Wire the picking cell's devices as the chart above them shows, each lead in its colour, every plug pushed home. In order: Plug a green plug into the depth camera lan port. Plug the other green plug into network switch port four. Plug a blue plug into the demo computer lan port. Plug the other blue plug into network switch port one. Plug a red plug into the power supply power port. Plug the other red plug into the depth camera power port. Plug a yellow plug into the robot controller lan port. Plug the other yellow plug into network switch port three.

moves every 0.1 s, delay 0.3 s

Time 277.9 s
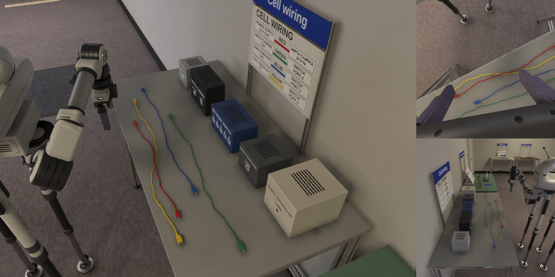C541 R416680479500600500486500599110e402659398

hold
B502500505
B507499519
B514499537
B519499551
B522499558
B522499558
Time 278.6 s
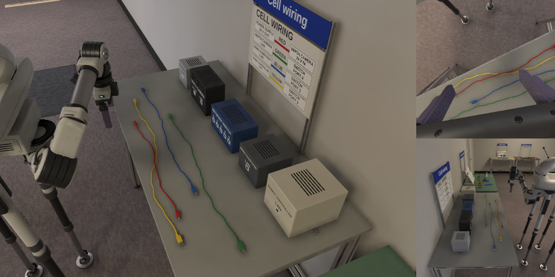C541 R417680488500600500478500598110e408659404

B519499551
B514499538
B507499520
hold
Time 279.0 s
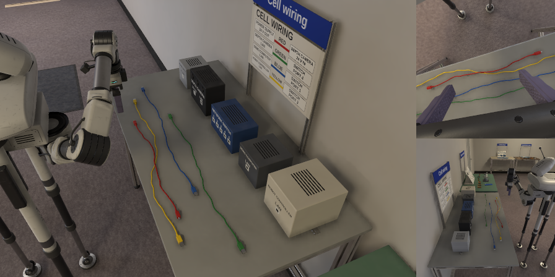C541 R419680506500600499464501593110e424659424

hold
hold
hold
hold
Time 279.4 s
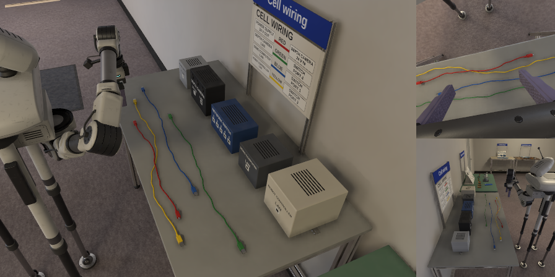C541 R418680510500600499461500592110e427659429

hold
R500499500
R500495500e500494500
R500487500e500486500
R500479500e500480500
R500475500e500478501
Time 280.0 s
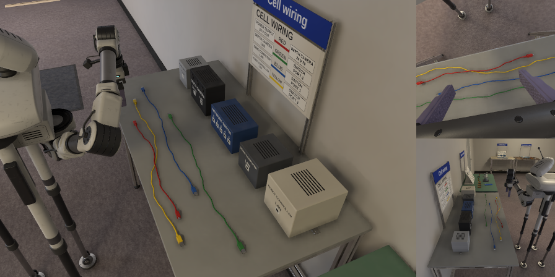C541 R418679510500600499461500592110e426658429

R500475500e500478501
R500478500e500479501
R500481500e500480500
R500488500e500483498
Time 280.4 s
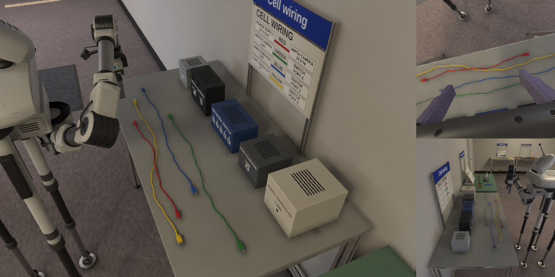C541 R418667510500600500461500592110e426649429

R500496500
hold
hold
hold
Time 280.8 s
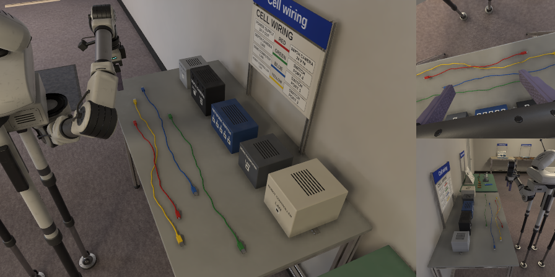C541 R418663510500600499461501592110e426642429

hold
hold
R499500502501501501500
R497501504502503502500
R494503508503506504500
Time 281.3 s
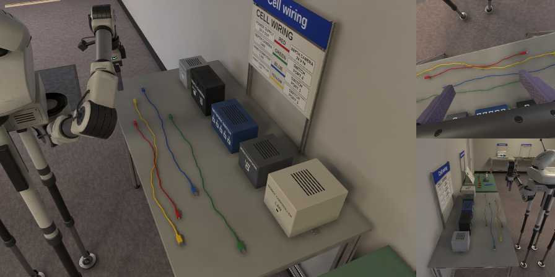C541 R418663511500600500461500592110e426642429

R492504512505509507500
R490504515507512509500
R487504518508515511500
R484503522508518514500
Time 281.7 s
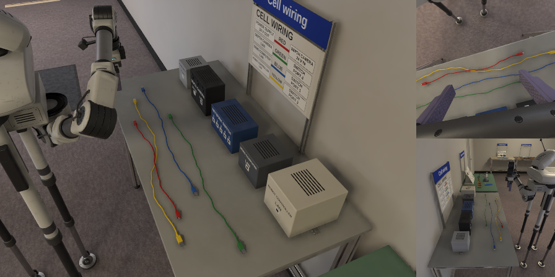C541 R415664515492599506471492595110e426642429

R483500525508520518500
R482498528508523521500
R482494531508527524500
R484490533507530528500
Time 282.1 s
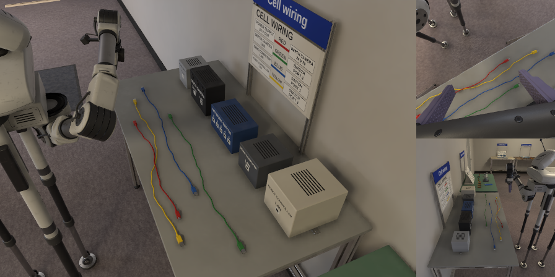C541 R408665525473594522503478598110e426643427

R487485535506532532500e500506495
R492481536505534535500e500507494
R498476537503535539500e500507494
R506472536502536543500e499506494
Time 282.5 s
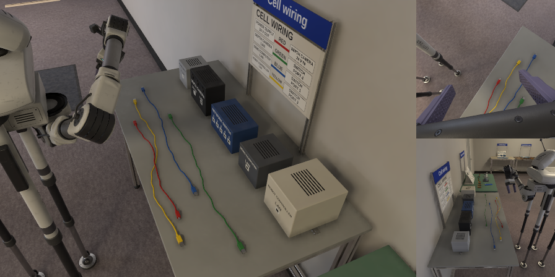C541 R401660539452574547555484582110e425644426

R516470535501537547500e498506493
R527470533500537551500e497506492
R538472529500536554500e498507493
R548476524500535556500e498507493
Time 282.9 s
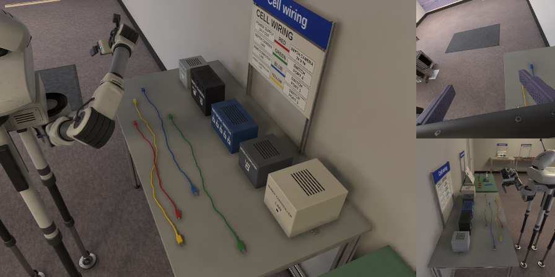C541 R405648555448540576585534540110e425646423

R558482517500534558500e497506493
R566489510502533558500e497506493
R568499505503531557500e498505495
R566510502504530554500
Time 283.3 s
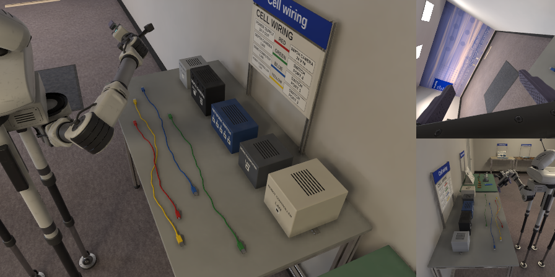C541 R424640564470510595548588506110e424648421

R563520497505529551500
R559529491506529549500e502503499
R556535485507529546500e501501500
R550540480507529543500e501501500
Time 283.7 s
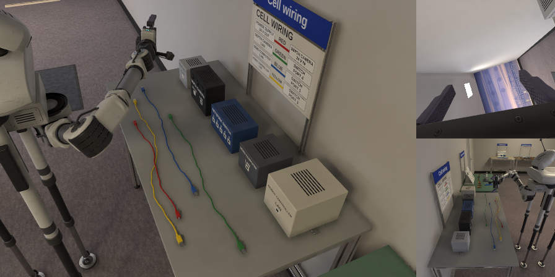C541 R452643566513499599469595505110e423650420

R544543475507529540500e500500500
R537545471507528536500e500499500
R531544469506527531500e500499501
R524542469506526527500e500499501
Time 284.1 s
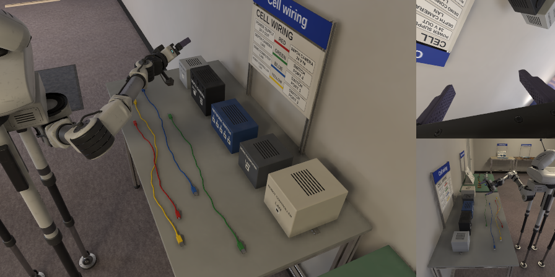C541 R474660558551512585426556537110e424651419

R517540470505524524500e500498501
R513536471504522521500e501498502
R509530473503519517500e500499501
R505526477503516513500e500499501
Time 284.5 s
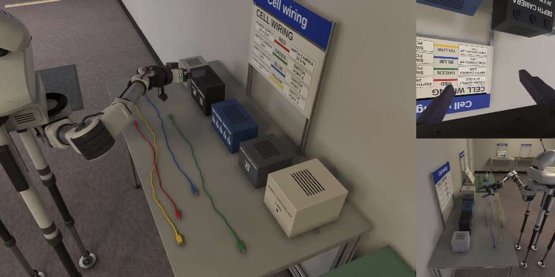C541 R485679545571532563430519569110e424651419

R503520481502513510500
R502515486501510507500
R501510490500507505500
R500505495
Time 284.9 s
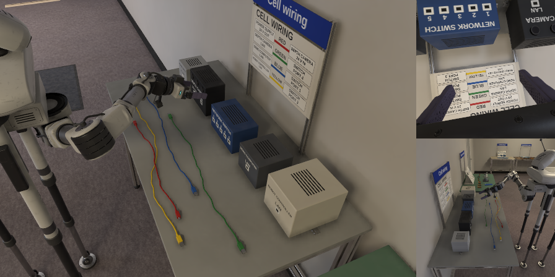C541 R488690534576545546447503585110e424651419

hold
R500500500500500500500
hold
hold
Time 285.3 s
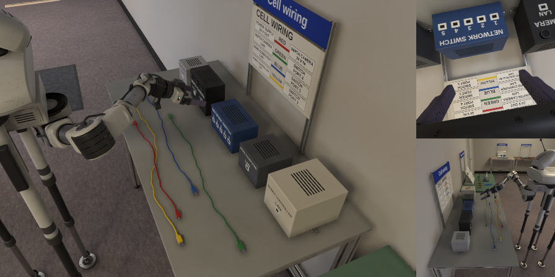C541 R489693532577549541453500588110e425651419

R497504504500496501460e503510497
R493509508499491503460e506521493
R490514511497487504460e507526492
R488516513496484505500e507525494
R486517515496482505460
R485517516496482505460
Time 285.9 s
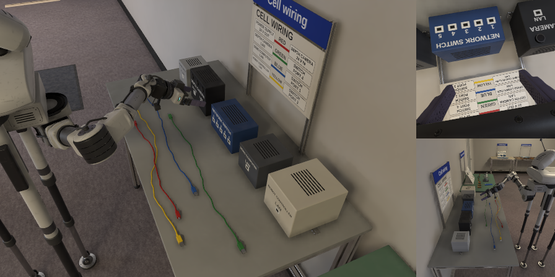C541 R486695534572551547445500583109e427659417

R485517515496482504460
R486517515495482504470
R486518515495482504500
R486517515495482504500
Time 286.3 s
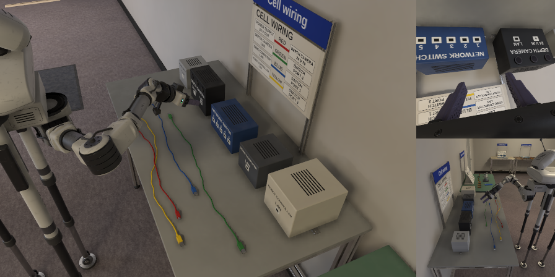C541 R480703540553559560425500566052e428663417

R486518515494483503500
R486518516494483502500
R486518515494482502500
R486518515493482502500e517514516
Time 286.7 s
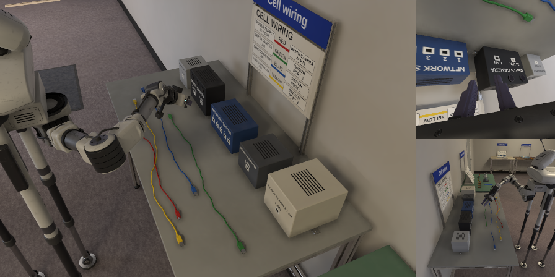C541 R474710547532567567410500543030e433665420

R486518515493482502500e517513518
R486517515493482501500e517513519
R486517515494482500500e517514521
R485518515494482500500
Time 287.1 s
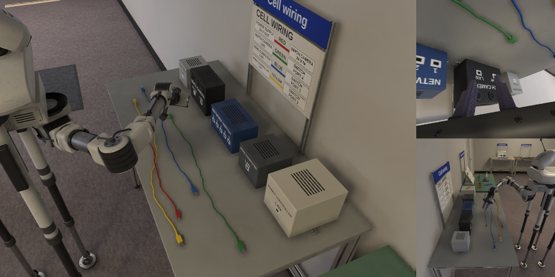C541 R467718553512574566402500518030e440671427

R486518515493483500500
R486518515493483499500
R486517515494483499500
R487516513494484499500e512505527
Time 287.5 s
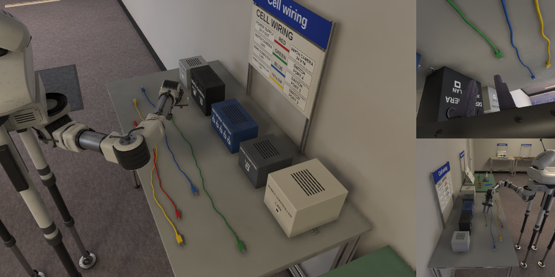C541 R461726560494580560400500490030e447677437

R490513511495487498500e509501523
R493509508497491498500e506502516
R496505504498495499500e503501508
Re501499503
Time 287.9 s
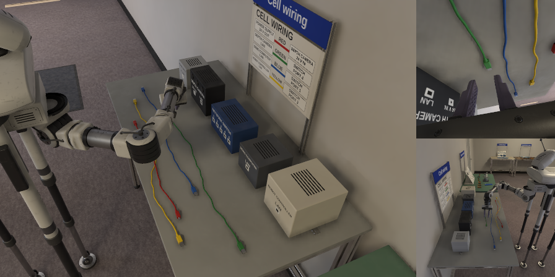C541 R455733566482585549406500466030e452680448

R500500500500500500500
hold
R500501501
R499506505
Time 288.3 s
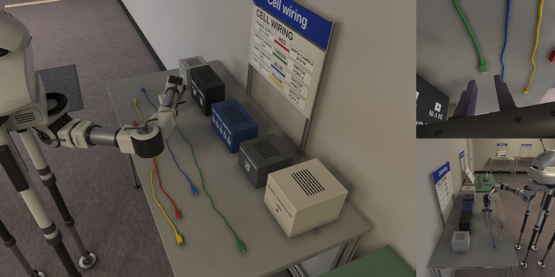C541 R454735567480587546408500460030e453680451

R498513509
R497518511
R497520512e504507512
R497519510e503505509
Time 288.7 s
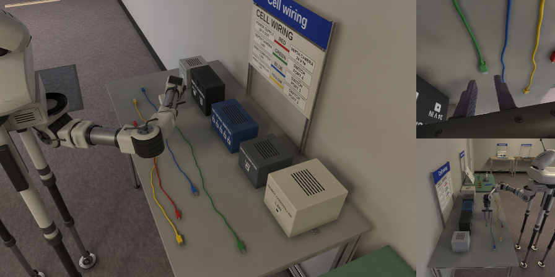C541 R453738569480587546408500460030e454682452

R498517508
R499515505
R500513503
R500510501
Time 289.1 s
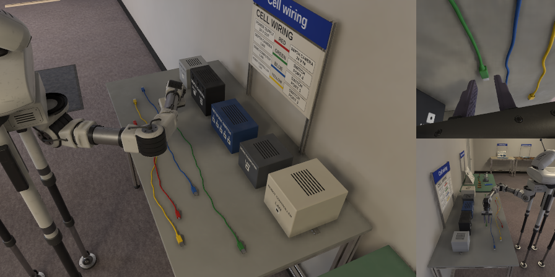C541 R452745573480587546408500460030e455685457

R500506500
R500503500
hold
R500500500500500500470
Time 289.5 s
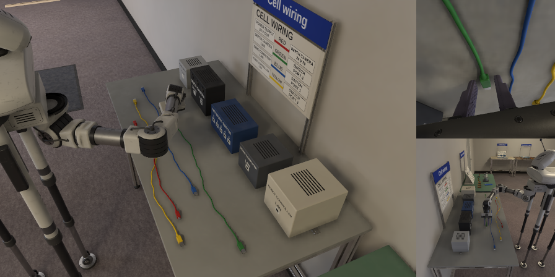C541 R452751575480587546408500460030e456687458

hold
hold
hold
hold
hold
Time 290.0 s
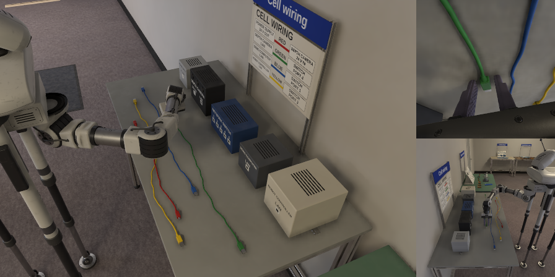C541 R452751575480587546408500460014e456688458

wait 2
R500488500500503500500
R500475500500506500500e498481496
R501468500500511500500e497474497
R503468501500515500500e496473497
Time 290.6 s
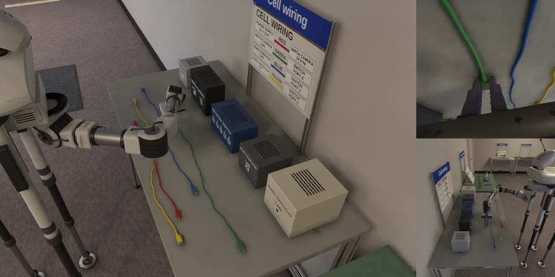C541 R452747575482587546407500463014e455687457

R506478503501517500500e496476498
R507491504501517501500e497481502
R508498504500517501500
R508499503500518500500
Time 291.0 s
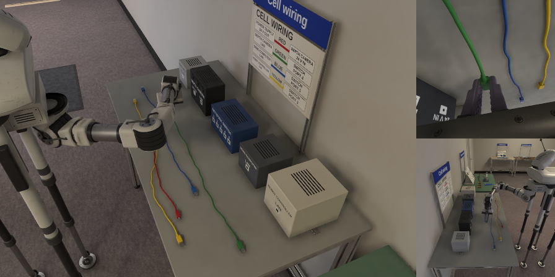C541 R453737575491587549402500482014e454675456

R508498503500518499500
R508499504500518500500e497481509
R508500504500518500500
R507499504500518500500
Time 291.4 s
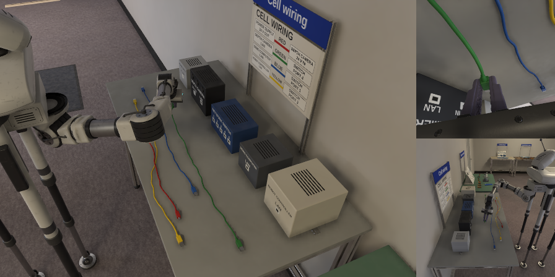C541 R457736577504587550400500508014e453668458

R508499503500518500500e501497510
R508499503500518500500e504507509
R508499504500519500500
R508500504500519500500
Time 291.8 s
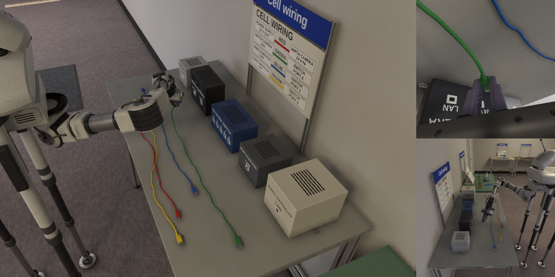C541 R460736578518587547406500535014e452663463

R507499504500518500500
R508499503500518500500
R508499503500518500500e503504514
R508500504500518500500e505512514
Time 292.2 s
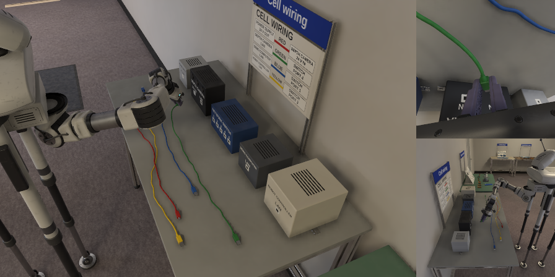C541 R464735580531587539422500563014e453663468

R508501504500518500500
R509502505500518500500
R513506506500516500500
R517511506500514500500
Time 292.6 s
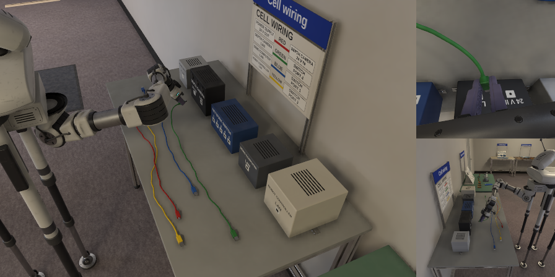C541 R468735582541587529442500581014e455666475

R516513506500510500500
R513511506500507500500e501506512
R508506503e500502507
R503502501
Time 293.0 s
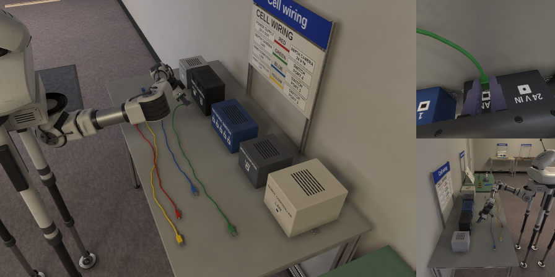C541 R474740585545587521458500591014e455669483

hold
hold
R508498499501500499500
R516497499501500497500
R516498500
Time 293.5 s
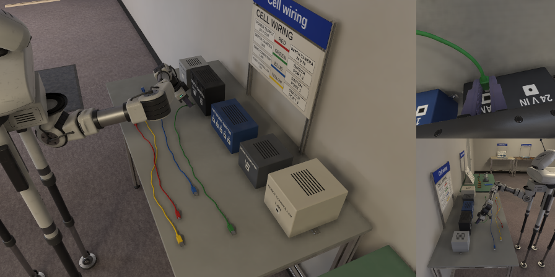C541 R476741585546587520460500592014e455670485

R511500502
R507500503
R506499502
R506499503
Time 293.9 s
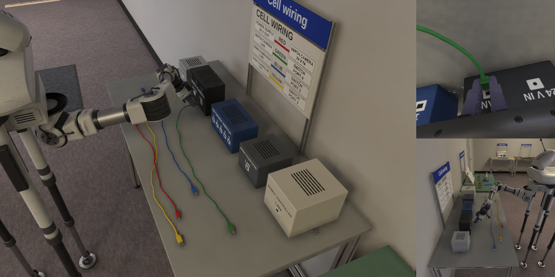C541 R481740586548585521460500592014e455671485

R508500504e499498504
R510500504
R510500504
R509500504
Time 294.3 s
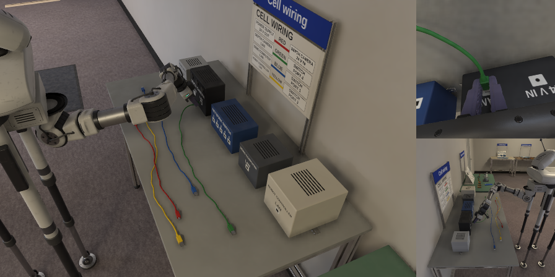C541 R484740587548585521460500592014e455671486

hold
R505500502
hold
hold
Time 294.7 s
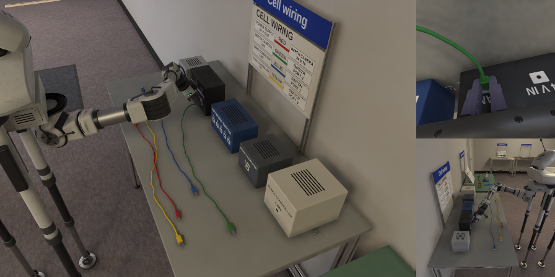C541 R486740588547586520460500592014e455671487

R502500501
R500500500
R499500499
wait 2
R500500500500500500516
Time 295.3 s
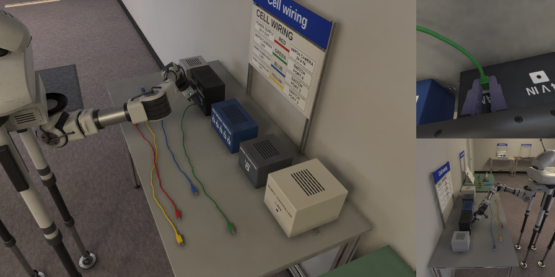C541 R486740588548585521460500592014e455671486

hold
hold
hold
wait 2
R496494498500502500500
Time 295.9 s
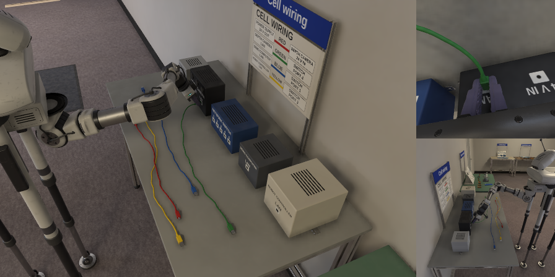C541 R486740588548585521460500592029e455671486

R490483495500505500500
R487475485500509500500e496481492
R489475470500513501500e495477483
R496482457500516501500e495480473
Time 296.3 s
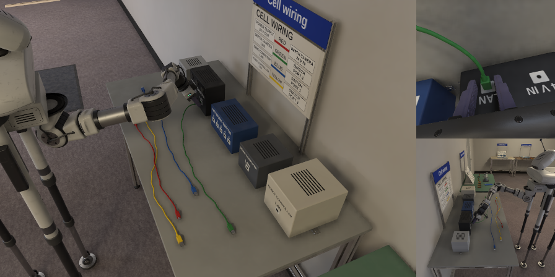C541 R484737587549585519463500593030e455669486

R505494448500516501500e499498465
R511502444499515501500e501511459
R513505443499515500500e498508459
R512504443500515500500e494501461
